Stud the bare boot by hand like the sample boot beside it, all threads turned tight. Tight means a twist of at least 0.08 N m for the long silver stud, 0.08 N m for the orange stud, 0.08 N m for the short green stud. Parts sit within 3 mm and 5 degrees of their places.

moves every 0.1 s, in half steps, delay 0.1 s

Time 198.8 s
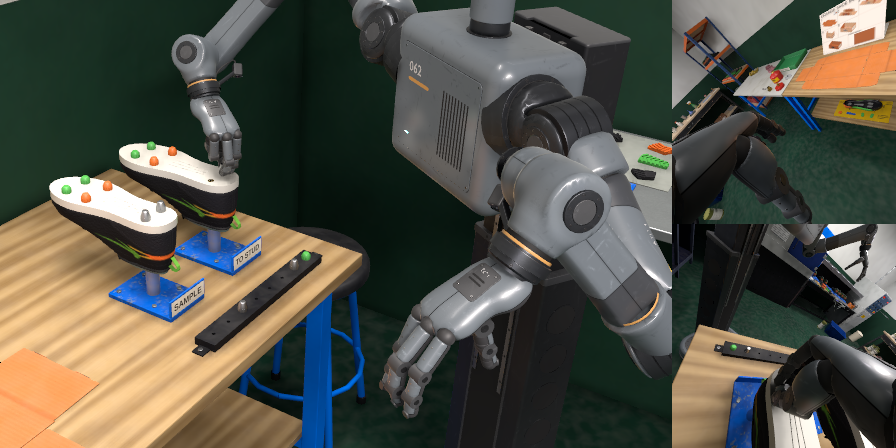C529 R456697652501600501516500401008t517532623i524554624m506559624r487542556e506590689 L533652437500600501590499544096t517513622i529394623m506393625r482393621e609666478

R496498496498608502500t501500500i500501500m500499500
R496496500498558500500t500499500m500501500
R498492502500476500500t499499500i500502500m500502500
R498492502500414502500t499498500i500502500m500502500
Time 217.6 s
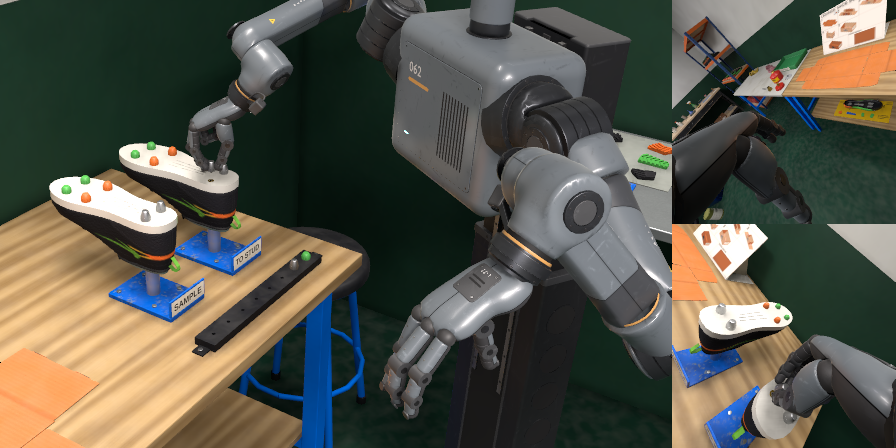C529 R451693641500600500401500512009t517533623i524557624m506559624r486543556e532611699 L533652436500600501590499544096t517513622i529394623m506393625r482393621e609666478

R500516500e480488498
R498510502e482484498
R496508502e486486499
R498508502e488486499
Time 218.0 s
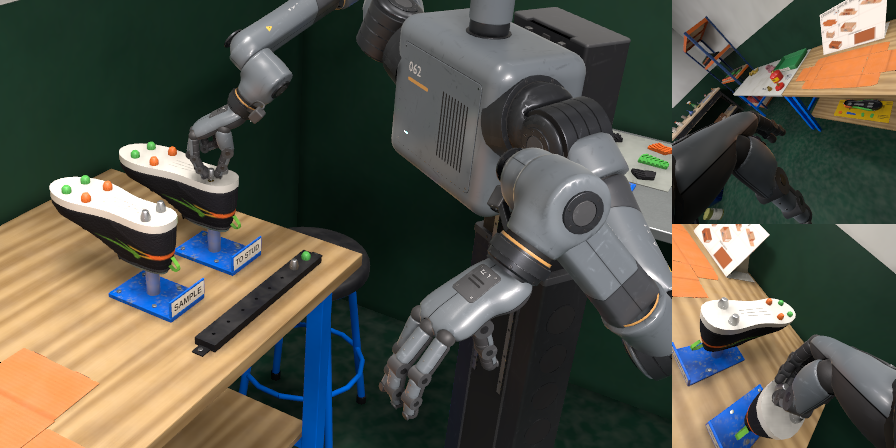C529 R450696642500600500401500512009t517533623i524557624m506559625r486543556e528608699 L533652436501600501590499544096t517513622i529394623m506393625r482393621e609666478

R498508502e486486498
R498508502e490490499
R500506500e492496499
hold
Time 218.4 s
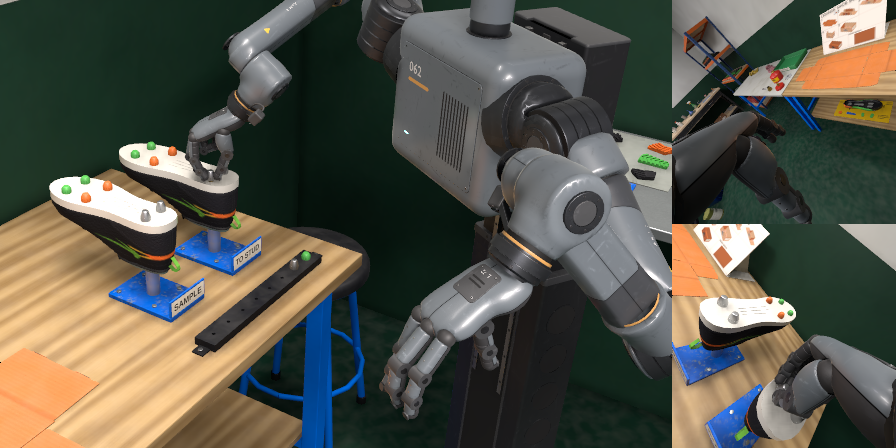C529 R450697642500600500401500512008t517533623i524557624m506560625r486543556e526606698 L533652436500600501590499544096t517513622i529394623m506393625r482393621e609666478

hold
R498504500500542498500t500509497m500493497e451494495
R496502502500584498500t501511497i500496499m500492497e389474480
R494504503500608500500
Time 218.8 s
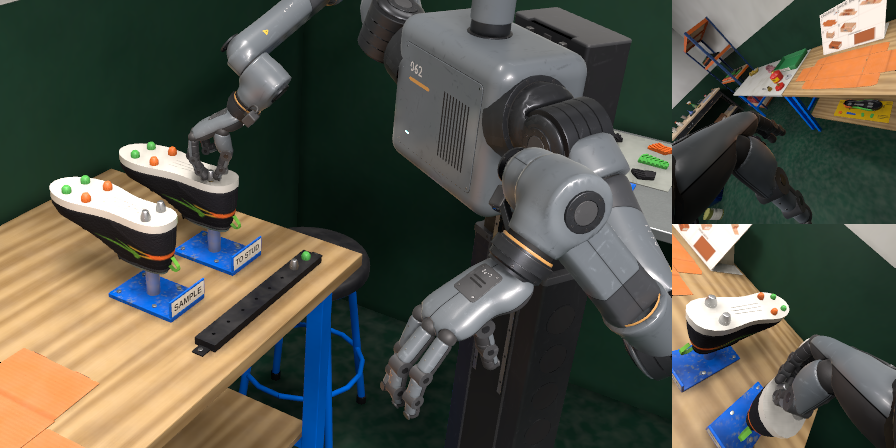C529 R450697642501600499408501540008t516534623i524557624m506560625r486543556e516604697 L533652437500600501590499544096t517513622i529394623m506393625r482393621e609666477

R496504502500618500500t501511497
R498504504502620500500
R498504504502620498500
R498504504502622498500
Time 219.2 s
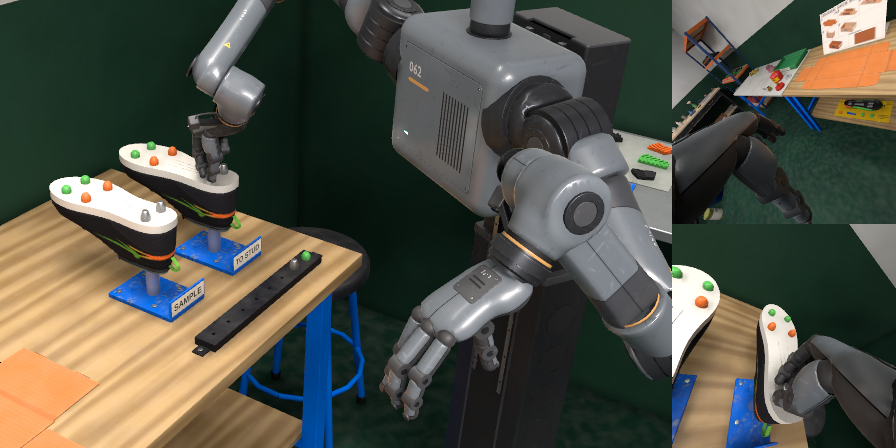C529 R449697643500600499471501596008t516533623i524556624m506560625r486543556e488599684 L533652436500600501590499544096t517513622i529394623m506393625r482393621e609666478

R500504504500624498500
R503504506500622500500
R503504506500622500500
R504504504500622498500
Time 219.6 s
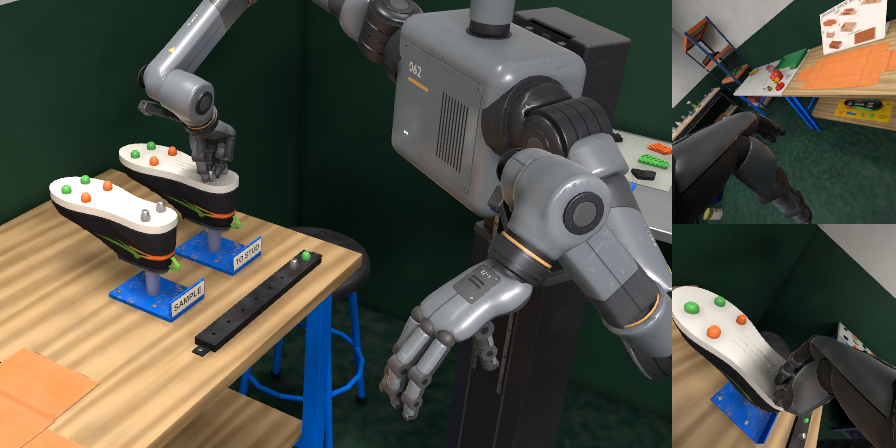C529 R449697643499600500557500582008t516533623i524556624m506560625r486543556e480601677 L533652436500600501590499544096t517513622i529394623m506393625r482393621e609666478

R506504503498622498500
R506504501498620500500
R506504501498622500500e527504525
R506504499498622500500
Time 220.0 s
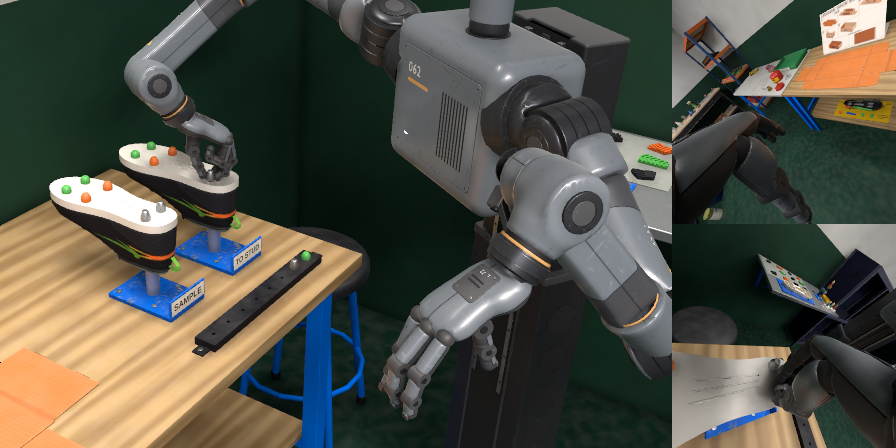C529 R450697644499600501600501506008t517533623i524556624m506559625r486543556e483603681 L532652436501600501590499544096t517513622i529394623m506393625r482393621e609666478

R506504499498620498500
R506504497498622498500
R506504497498620500500
R504504498498622500500
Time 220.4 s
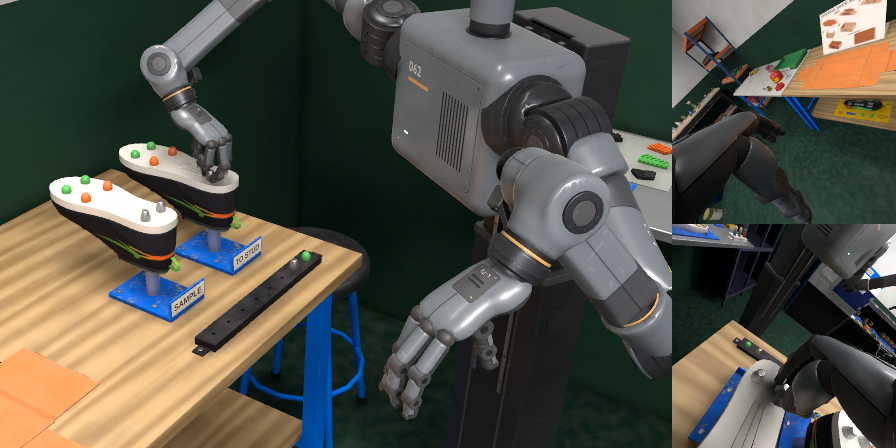C529 R451697643500600501568501426008t517533623i524556624m506559625r486543556e496602689 L532652437501600501590499544096t517513622i529394623m506393625r482393621e609666478

R504504496498620500500t500509497i500498499m500495497e592490536
R502502496498614500500t500503499i500499500m500498499
R500500496498594500500t500499500i500501500m500501500
R500498500498520500500t501499500i500502500
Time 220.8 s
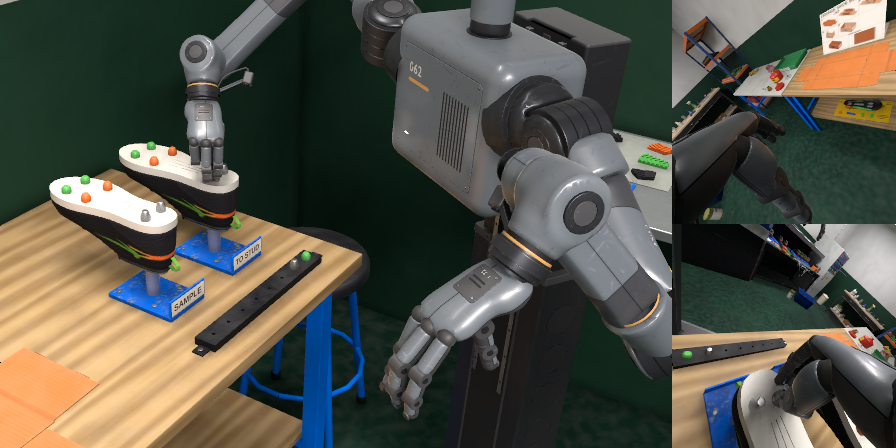C529 R451697643500600501494501400010t516532623i524556624m506560625r486543556e514600695 L533652437500600501590499544096t517513622i529394623m506393625r482393621e609666477

R498496500498442500500t501498500i500503500m500501500
R496496500500398500500t501497500i500503500m500501500
R496494502500384500500t500495500i501507500m500505499r500499502
R498492502500380500500i501507500r500499505
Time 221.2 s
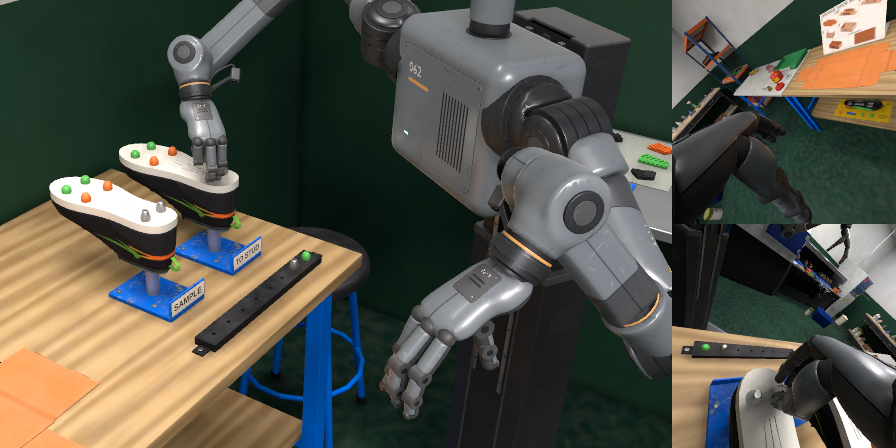C529 R451696643500600500552500415016t517529623i525560624m506563625r486543556e501601691 L532652436501600501590499544096t517513622i529394623m506393625r482393621e609666477

R498492502502378500500t500499500m500503500r500499506
R498494500502380500500r500499505e429504457
R498494500502378500500r500499505
R496496500502380500500i500501501r500499504
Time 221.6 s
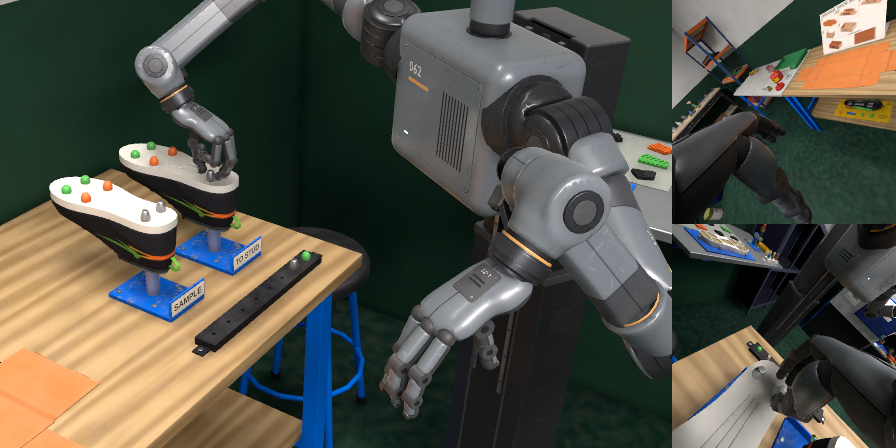C529 R451695643499600499599501487022t517527623i525565624m506566625r487541563e486602683 L533652436500600501590499544096t517513622i529394623m506393625r482393621e609666478

R498500500502378500500r500499503
R498500500502380500500
R498498500502380502500r500500501e486488481
R498498498502378502500
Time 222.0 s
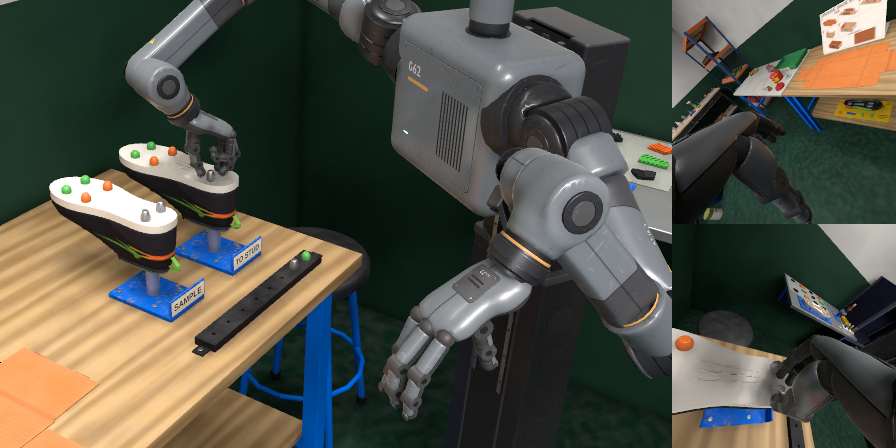C529 R450695643500600499564501577022t517527623i525566625m506566625r487540566e481601678 L532652436501600501590499544096t517513622i529394623m506393625r482393621e609666478

R498498498502378502500
R498498498502380502500
R500500496502380500500
R502504498502380500500
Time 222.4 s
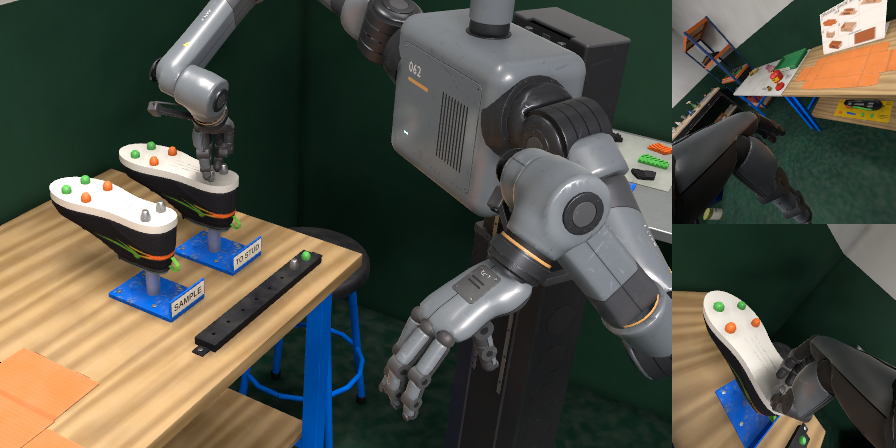C529 R450695643500600500491500600022t517527623i525566625m506566625r487540567e486600682 L532652436501600501590499544096t517513622i529394623m506393625r482393621e609666478

R502506498500380502500
R502508496500380502500
R504508496500382500500t500502500i500496500m500497500e629510555
R504508498500388500500t500504500i499494500m500495500e633510544
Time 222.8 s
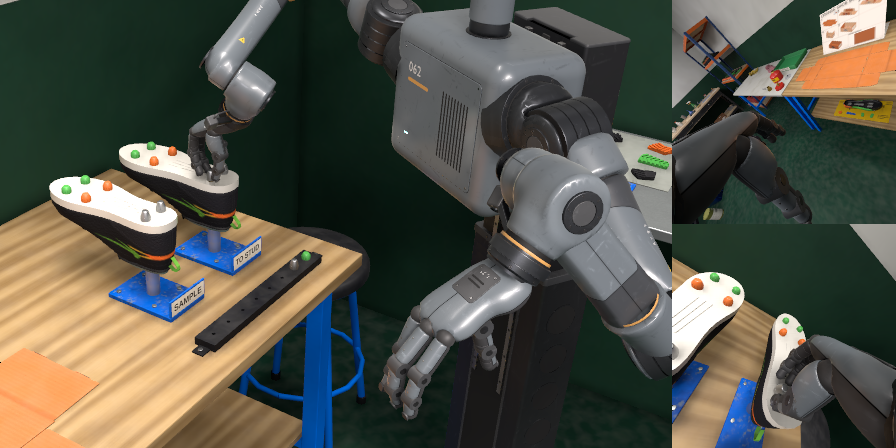C529 R450697642501600500412501547019t517528623i525564625m506564625r487540567e507601694 L533652436501600501590499544096t517513622i529394623m506393625r482393621e609666477

R504506498498400502500i499494500m500495500
R502502500498438502500t500504501i499494500m500495500
Ri499494500m500499500
Rt500504500i500498499
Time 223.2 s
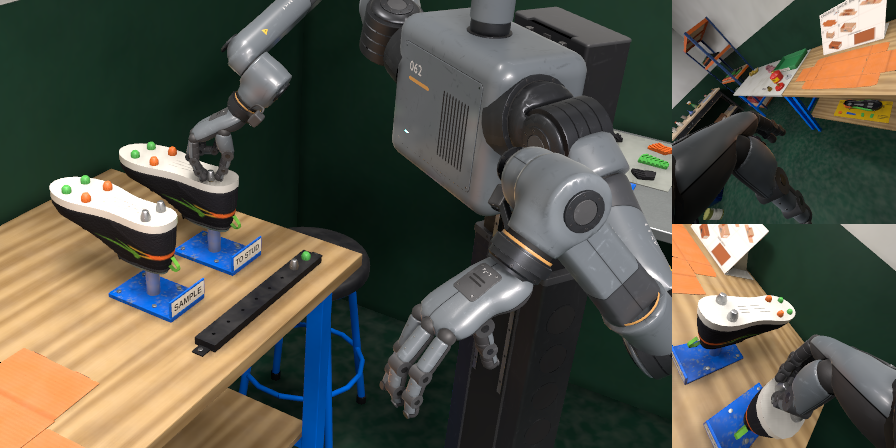C529 R450697642500600500401500512012t517531624i524558626m506561625r487540567e522600697 L533652437500600501590499544096t517513622i529394623m506393625r482393621e609666478

Rt500505498i500497498m500497498
Rt501510497i500496498m500494498r500500497
hold
R500500502500522500500i500495499r500500497
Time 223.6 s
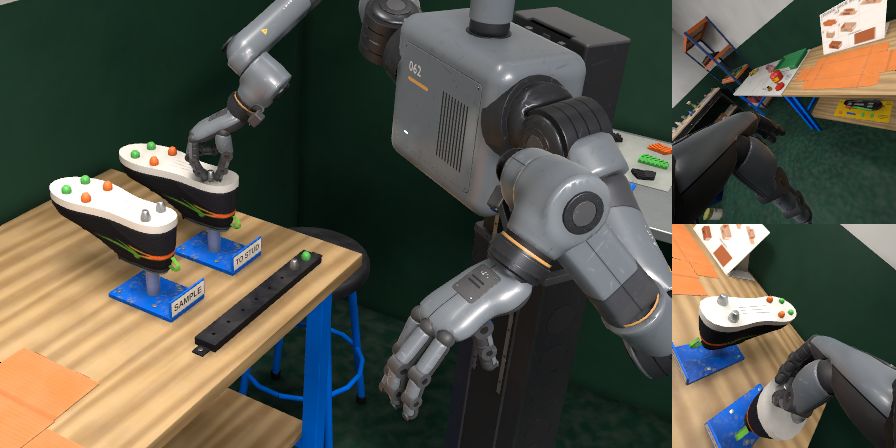C529 R450697642500600500401500512010t516532624i524558624m506560625r487540564e522600697 L533652436501600501590499544096t517513622i529394623m506393625r482393621e609666478

R498500502500562500500r500500497
R498502502500594500500t501509497r500500497
R498502502500612500500t501510497m500494498r500500497
R498502504500618498500t501511496i500495498m500494497r500500497
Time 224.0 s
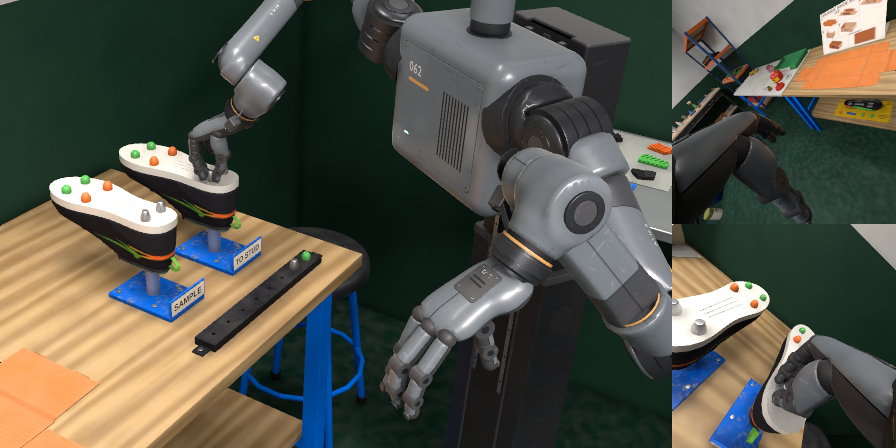C529 R450698642500600499426500567009t517532624i524557625m506560625r487540561e503600692 L533652436500600501590499544096t517513622i529394623m506393625r482393621e609666478

R498500504500620498500t502512496i500494498m500493497
R500500504500620500500t502514496r500501497e411496439
R502500504500622500500
R502500504500620500500
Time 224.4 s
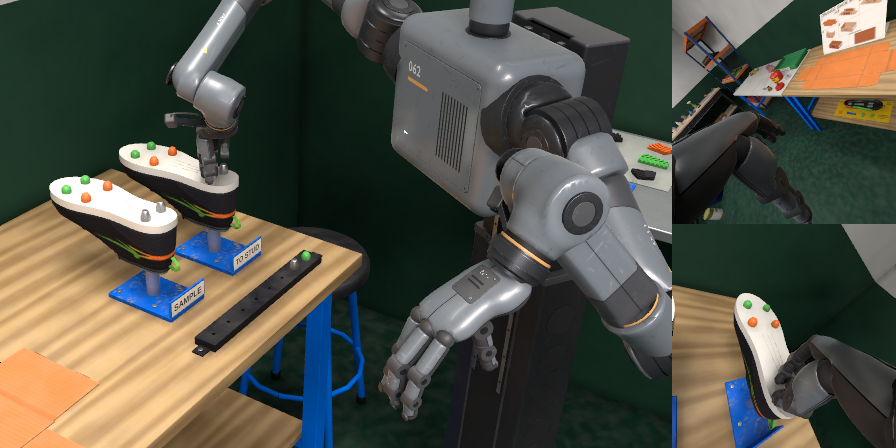C529 R449698643500600500506500600009t517532623i524557624m506559624r487541557e483600680 L532652436501600501590499544096t517513622i529394623m506393625r482393621e609666478

R504502504500620498500r500501499
R506502503498620500500
R506502501498620500500e503508506
R506502501498620500500
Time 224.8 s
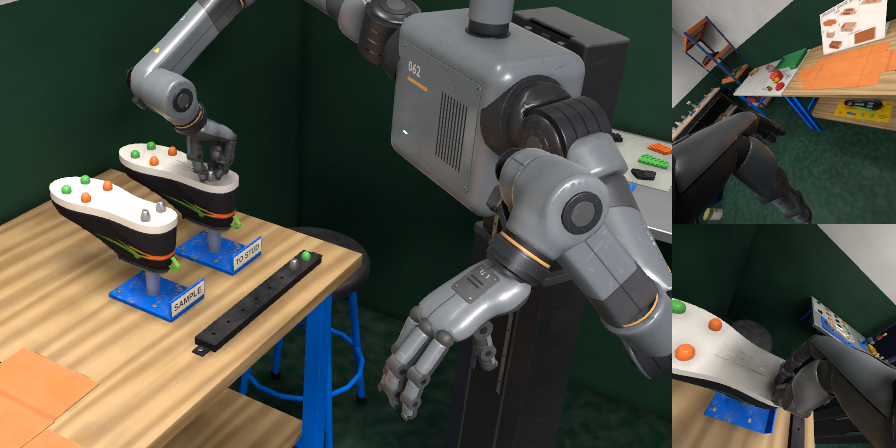C529 R450698644500600501582500558008t518533624i524556624m506559624r487542557e480602677 L532652436501600501590499544096t517513622i529394623m506393625r482393621e609666478

R506502499498620500500
R506502499498620502500
R506502497498618502500t500513496r500501500
R506502497496618502500
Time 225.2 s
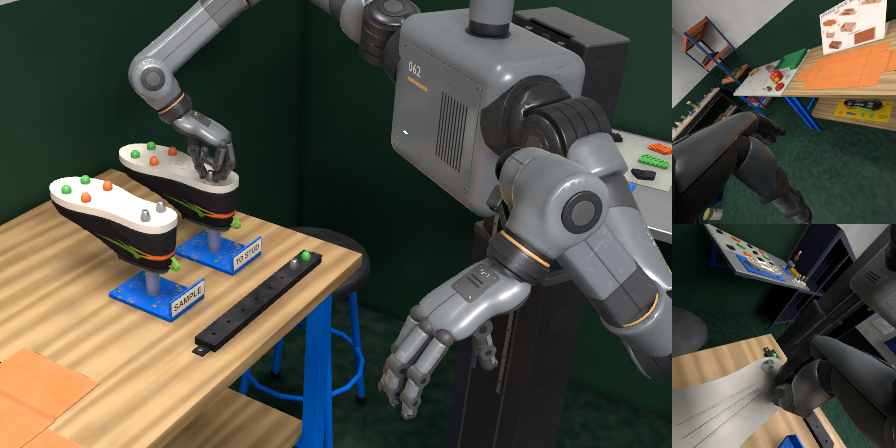C529 R450697644500600501596500473008t518533624i524556624m506559624r486542556e486604683 L532652437501600501590499544096t517513622i529394623m506393625r482393621e609666477

R504502498496620502500
R504502496498620502500
R502502496498622500500
R500500496498618502500t500507498i500498499m500497499e596486534
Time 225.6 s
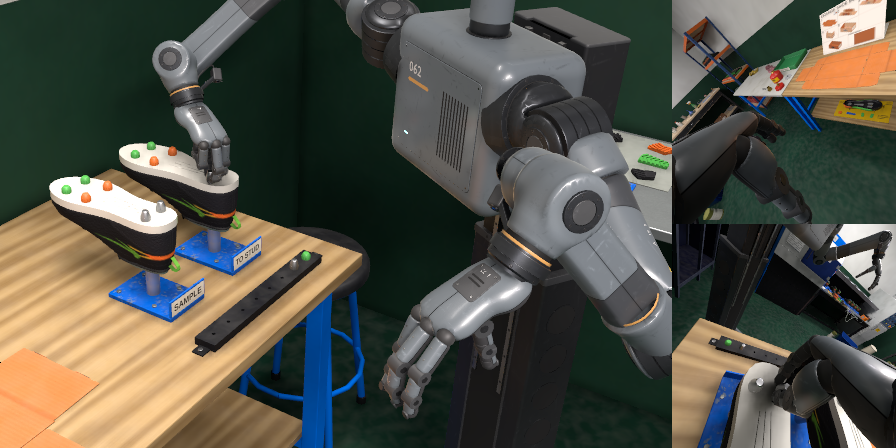C529 R451697643501600501529500404008t517533623i524556624m506560625r486543557e502601692 L533652437500600501590499544096t517513622i529394623m506393625r482393621e609666477

R500498496500608502500t501500500i500501500m500499500
R500496498498558502500t500499500m500501500
R498494500498474502500t500499500i500502500
R498494500500414500500t500498500i500502500m500502499
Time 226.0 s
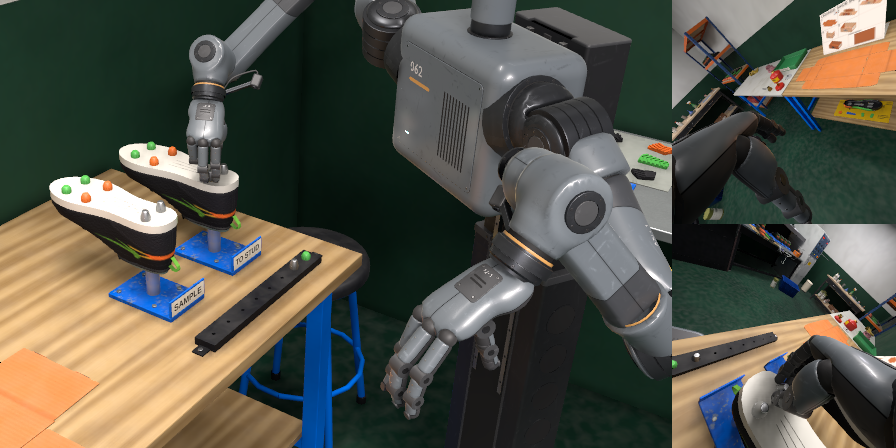C529 R451697643500600500503500400011t517531624i524557624m506561625r486543557e511600695 L533652436500600501590499544096t517513622i529394623m506393625r482393621e609666477

R496494502500388500500t500497500i500503500m500502499
R498494502500380500500t500495500i501507500m500505500r500498504
R500492502502378500500t500497500r500498506
R500492502502378500500t500499500r500498507e425508458
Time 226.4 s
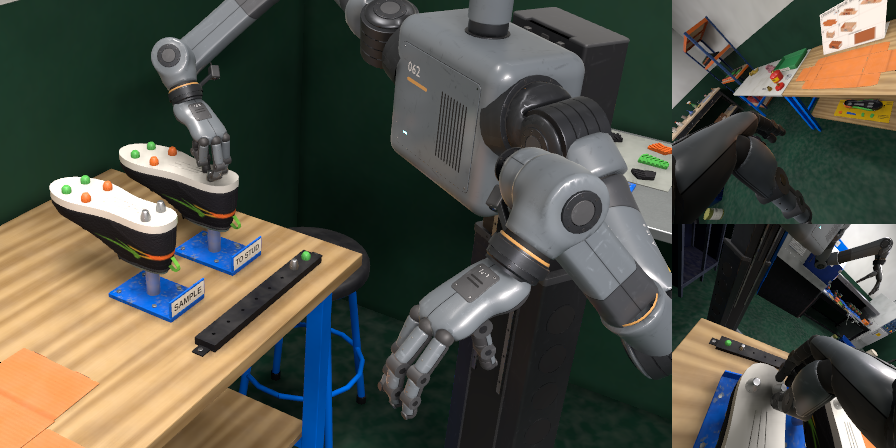C529 R451695643499600500584500445022t517527624i525564624m506566625r487541561e494602688 L532652436501600501590499544096t517513622i529394623m506393625r482393621e609666478

R500494502502376500500i500502500r500499505e433504457
R496496500502378500500r500499504
R496500500502378500500
R496500500502378500500
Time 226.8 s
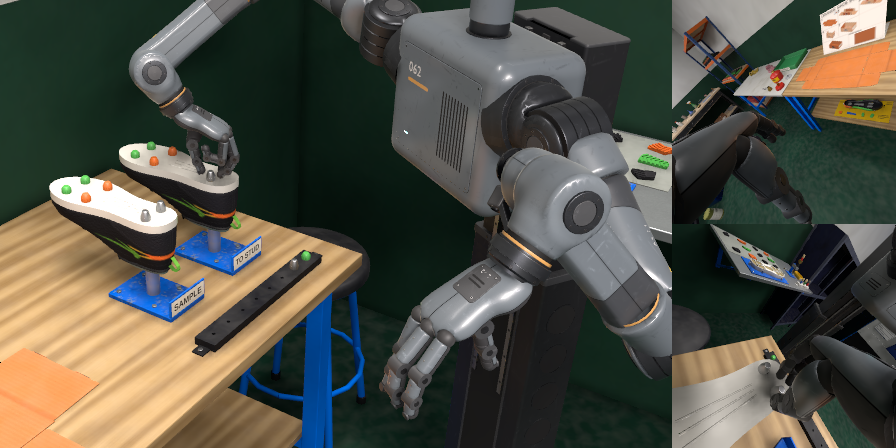C529 R450695643500600499595501531022t517527624i525566624m506566625r487540566e483603681 L532652436501600501590499544096t517513622i529394623m506393625r482393621e609666478

R498498500504378500500r500500501e480488478
R498498498502378502500
R498498498502376502500
R498498498502378500500
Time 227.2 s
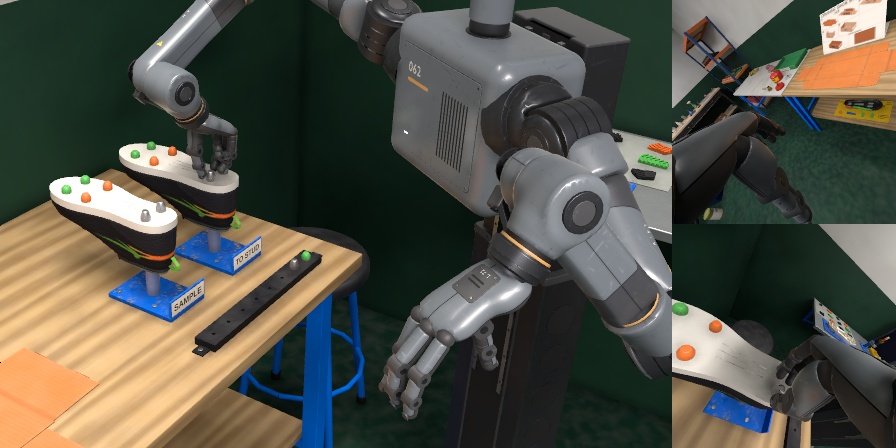C529 R450695643500600499535501594022t517527624i525566624m506566625r487540567e482601679 L533652436501600501590499544096t517513622i529394623m506393625r482393621e609666478

R498498500502378500500
R500500498502380502500
R502504498500380502500
R502508498500378502500
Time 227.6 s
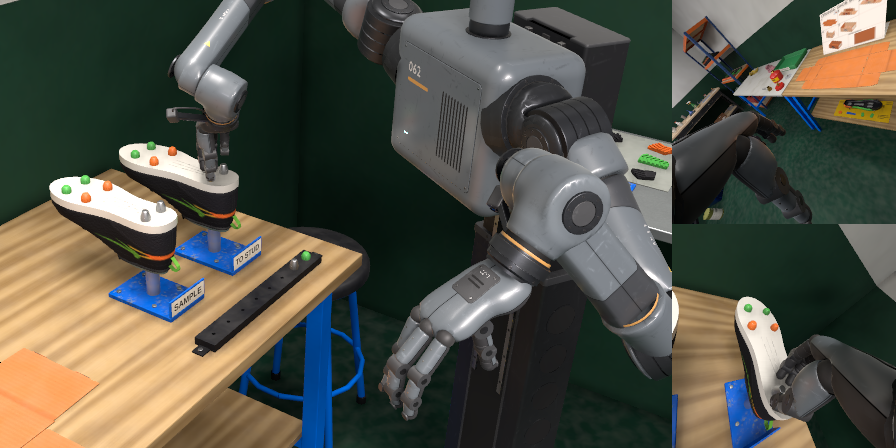C529 R450696643501600499449501586022t517527624i525566624m506566625r487540567e493600687 L532652436501600501590499544096t517513622i529394623m506393625r482393621e609666478

R502510498500378502500e621510556
R504508498502384502500t500505500i500496500m500495500e630510547
R504506498500392500500e622502531
R502504500500420502500t500505500i500496500m500495500
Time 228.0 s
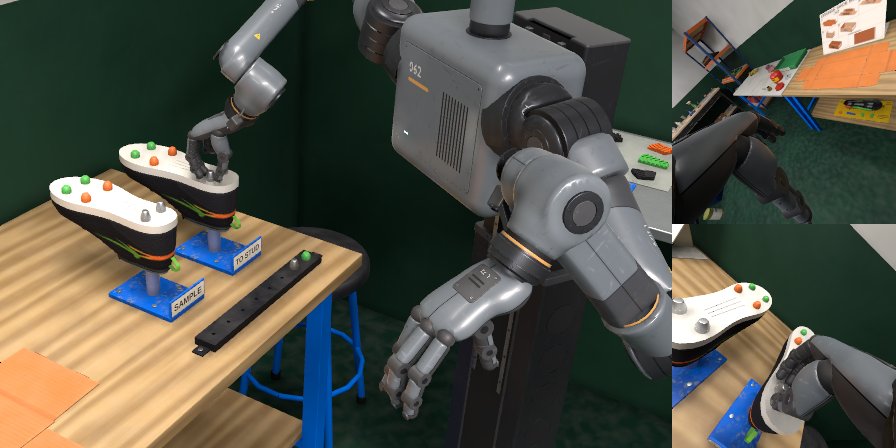C529 R450697642501600500404501529016t517531624i525563624m506563625r487540567e517601696 L533651437500600501590499544096t517513622i529394623m506393625r482393621e609666477

R498502500498460502500t500505500i500496500m500495500
R498500500t500505500i500496500m500499500
Rt500500499i500496500
Rt500499499i500496500
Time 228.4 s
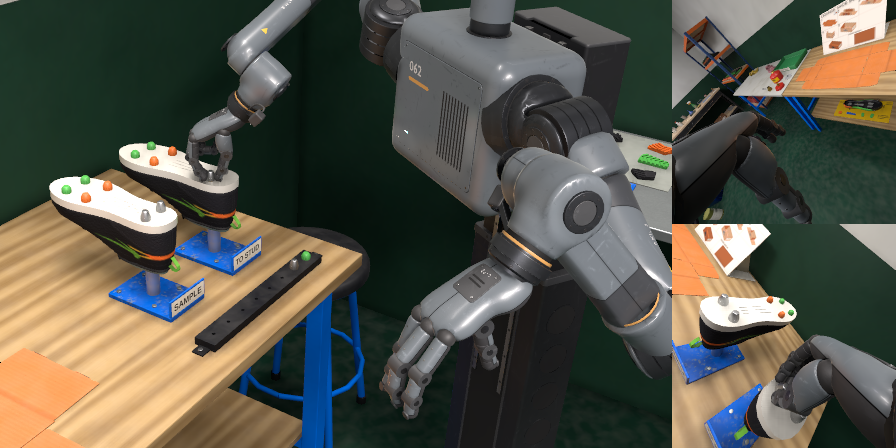C529 R450697642500600500401500511011t517532624i525559625m506561625r487540567e523600697 L532652436501600501590499544096t517513622i529394623m506393625r482393621e609666478

R498502500500524500500t500505499i500499500m500497499
R498504500500562500500t501511498i500498499m500495498r500500498
R498504502500596498500t501514497i500498499m500494498r500500497
R496502502500612500500i500496498
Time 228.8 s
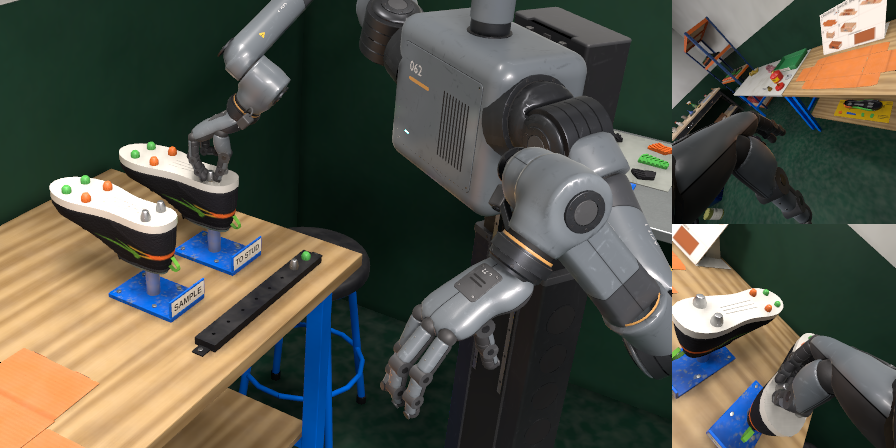C529 R450698642501600499419501558009t517534624i525558625m506561625r487540564e510600694 L533652436500600501590499544096t517513622i529394623m506393625r482393621e609666478

R496502504500618500500t501513496i500495498m500493497r500500497
R496502504502622500500t502514496i500494498m500492497r500500497
R498502504502622498500i500495498r500500497e405498436
R501502506500622498500m500493497r500500497
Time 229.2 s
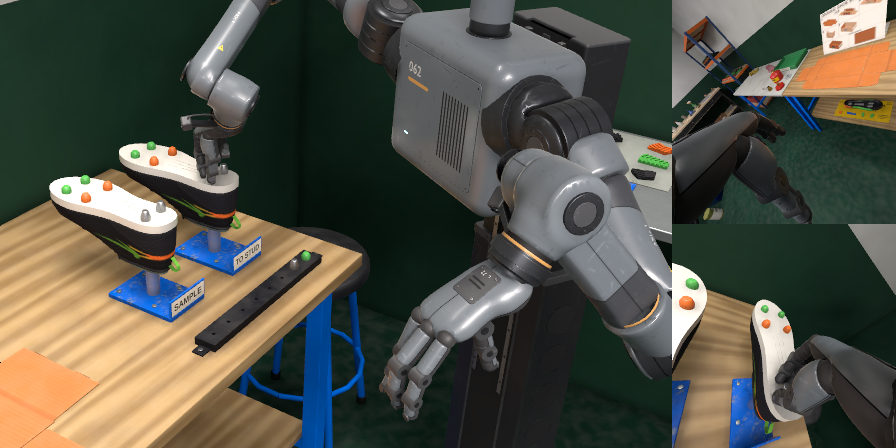C529 R449698643500600499494501600008t517534624i524558624m506560625r487540561e486600682 L533652436501600501590499544096t517513622i529394623m506393625r482393621e609666478

R503502506500622500500r500500497
R502502504500620498500
R504504504498620498500e485512490
R506502503498622500500r500501499
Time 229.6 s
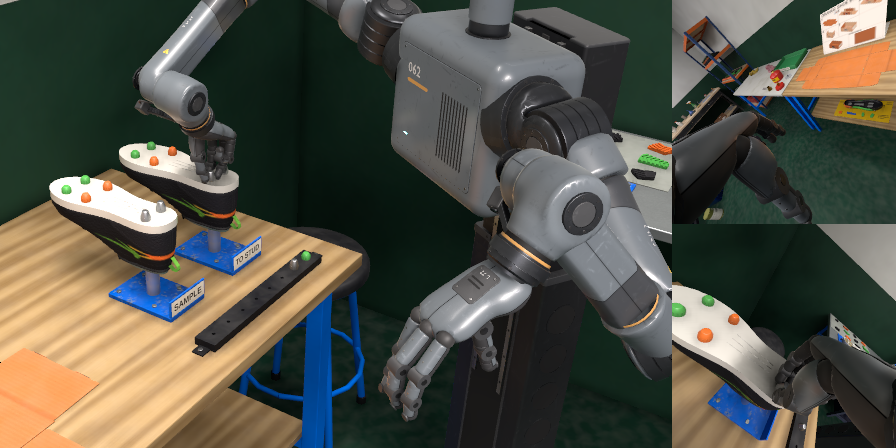C529 R449698643500600500566500575008t517534624i525558624m506560625r487540559e479602677 L532652436501600501590499544096t517513622i529394623m506393625r482393621e609666478

R506502503498622500500
R506502501498622498500
R506502499498622498500r500501499
R506502499498620500500
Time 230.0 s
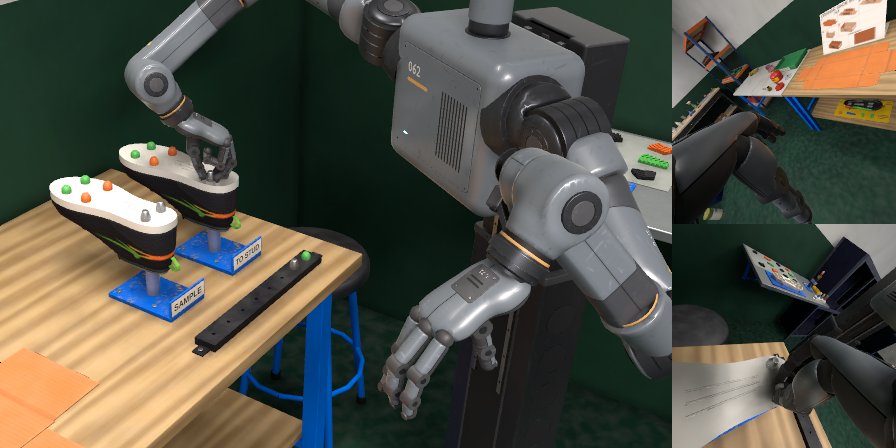C529 R450697644500600501600500495008t517534624i524558624m506560625r487541558e484604682 L532652436501600501590499544096t517513622i529394623m506393625r482393621e609666478

R506504499498620500500
R506504497498620500500r500501499
R506502497498622500500
R504502496498622500500
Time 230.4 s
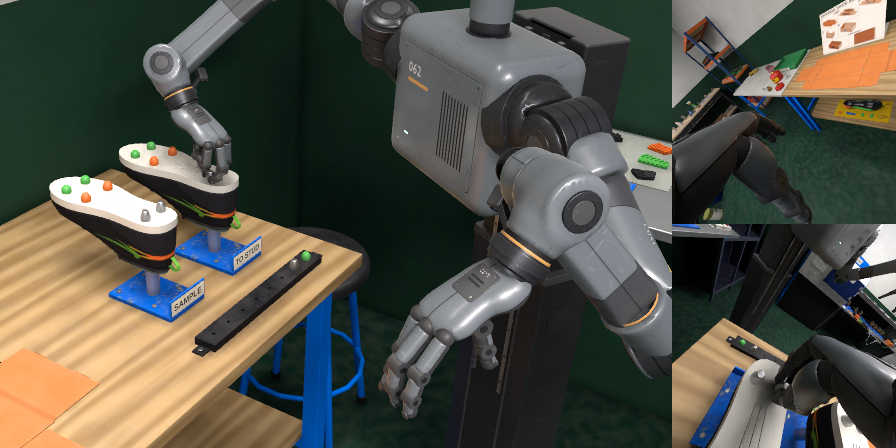C529 R451697643500600501549501413008t517534624i524558624m506560625r486543556e498602690 L532652437501600501590499544096t517513622i529394623m506393625r482393621e609666478

R502502496498616500500t501508498i500498500m500497499e594488534
R502500496498610500500t501500500i500501500m500499500
R502496496496558502500t500499500m500501500
R500494500498478502500t500499500i500502500m500502500
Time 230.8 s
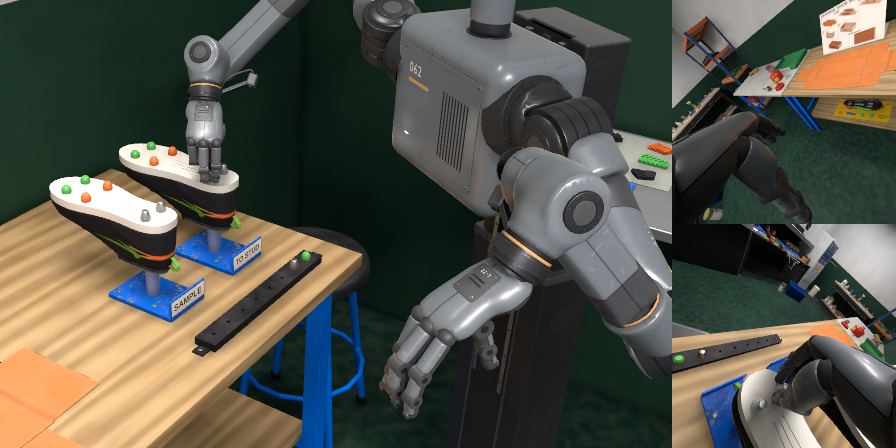C529 R451697643500600501493501400011t517532624i525558624m506561625r486543556e514600695 L533652437500600501590499544096t517513622i529394623m506393625r482393621e609666477

R498494500500416500500t500498500i500503500m500502499
R496494502500390500500t500498500i500503500m500502500
R496494502500380500500t500494499i500505500m500504500r500498504
R498492502502378500500t500496499r500497506
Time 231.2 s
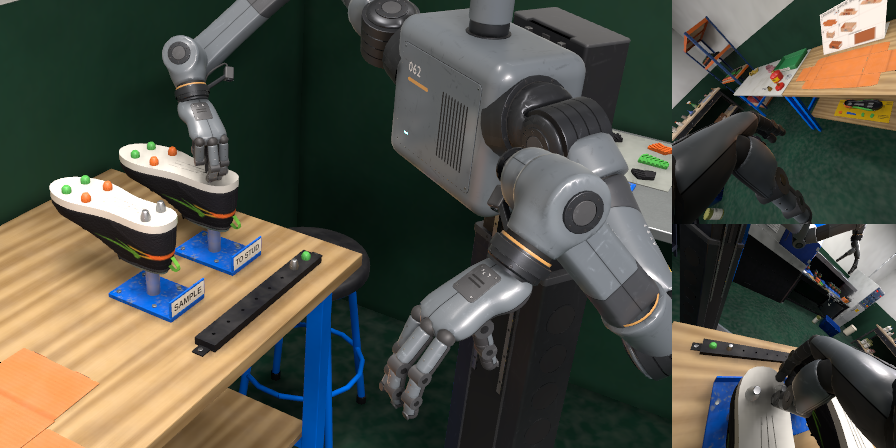C529 R451696643500600500562500421017t517529624i525562624m506564625r487542557e498602690 L532652436501600501590499544096t517513622i529394623m506393625r482393621e609666477

R498492502502380500500t500498500i500504501r500498508
R498494502502380500500e435504459
R496498500502380500500t500501500r500500504
R496500500502378500500
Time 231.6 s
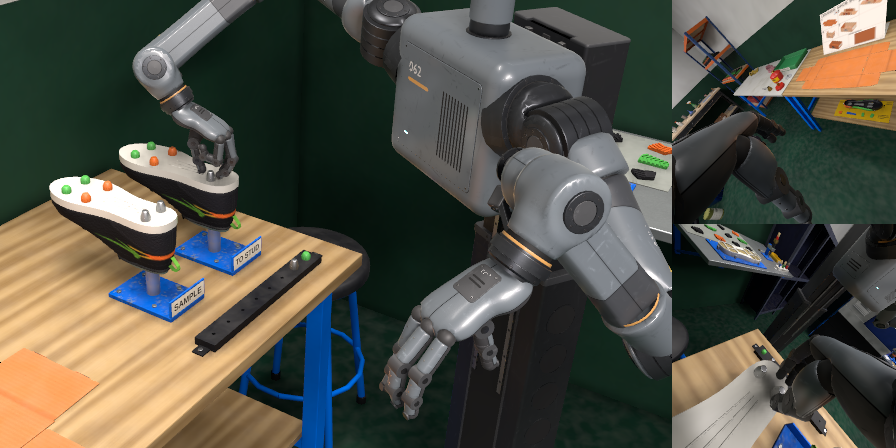C529 R450695643500600500600500498022t517527624i525566625m506566625r487540565e485603682 L533652436500600501590499544096t517513622i529394623m506393625r482393621e609666478

R498500500502380500500
R496498498500378500500e482488480
R498500498502378500500
R498500498502380502500r500500501
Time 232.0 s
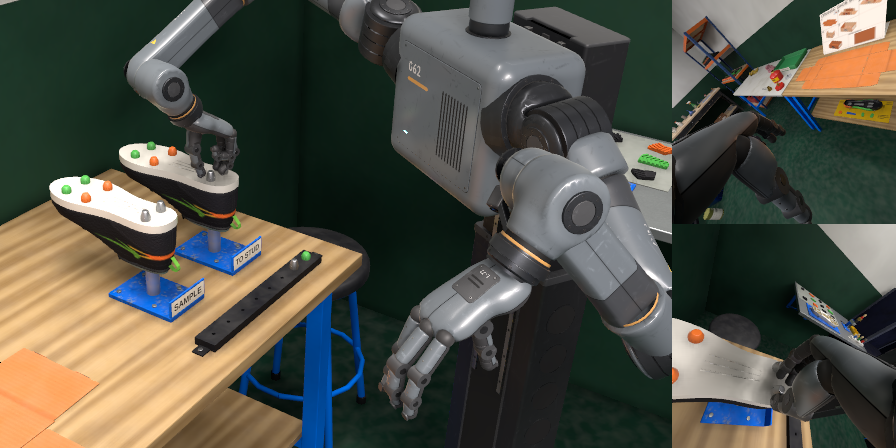C529 R450695643500600500564500577022t517528624i525566625m506566625r487540566e481601678 L532652436501600501590499544096t517513622i529394623m506393625r482393621e609666478

R498500498500380502500
R498498498500378500500
R500502498502378500500
R500506498500380502500
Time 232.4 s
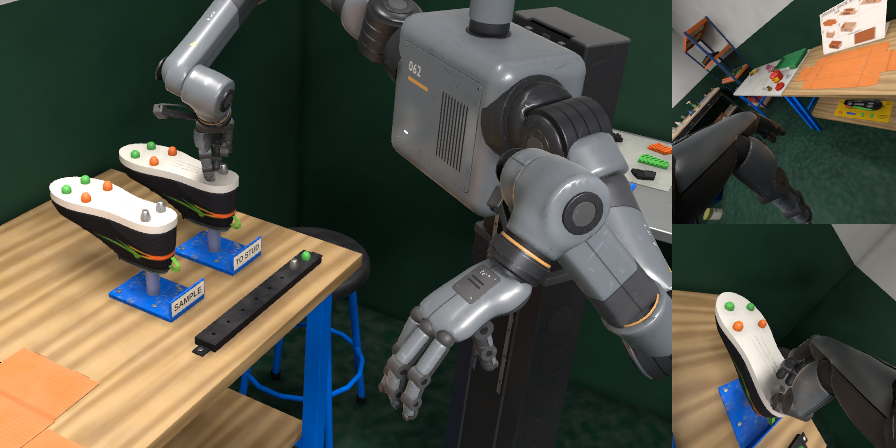C529 R449695643501600500480500598022t517528624i525566625m506566625r487540567e488600684 L532652436501600501590499544096t517513622i529394623m506393625r482393621e609666478

R502508496500380502500
R504508496500380500500e621508558
R504508498500384500500t500505500i499494500m500495500
R504508498500390502500
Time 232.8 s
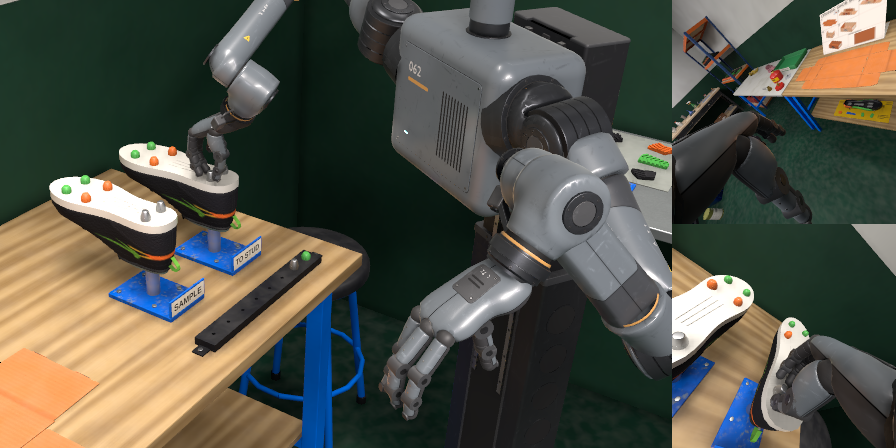C529 R450697642501600500411501546020t517528624i525565625m506565625r487540567e511601695 L532652436501600501590499544096t517513622i529394623m506393625r482393621e609666477

R504504502500420502500t500505500i499494500m500495500
R500500500498462502500t500500499i499494500m500494500
Rt500499500i500499500m500494500
Rt500501499i500498499m500499499
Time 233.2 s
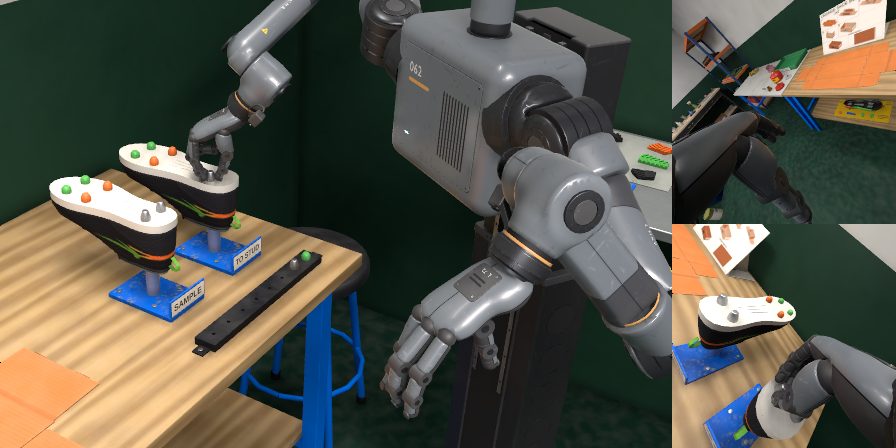C529 R450697642500600500401500511012t517530624i525559625m506558625r487540567e522599696 L532652436501600501590499544096t517513622i529394623m506393625r482393621e609666477

Rt501508499i500497499m500499499r500501499
R502502500498522498500t501513497i500494498m500498498r500500497
R500504500498562498500t501510498i500495499e441514494
R498504500500596498500i500495498m500496498r500500497
